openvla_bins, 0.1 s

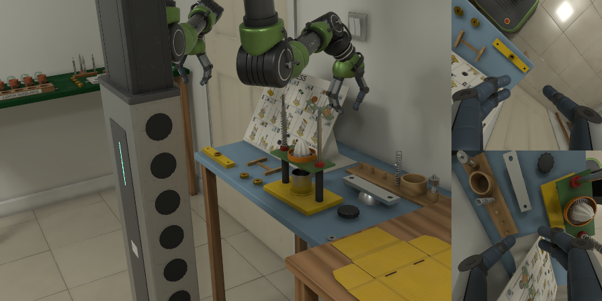R 345 -125 1554, 7 93 37, -95 17 -25, 34, tips 0 -26 146, 12 25 147, -12 25 146. L -104 -238 1845, 6 93 37, -91 -10 40, 49, tips 0 33 145, 12 -32 146, -12 -32 146. Base. Camera 732, -7 -93 -37

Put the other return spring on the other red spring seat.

146 136 129 128 130 129 68 128 128 128 128 128 128 128 128 128 128 128 128 128 128 128 98 128 128 128 128 128 128 128 128 128 128 128 128
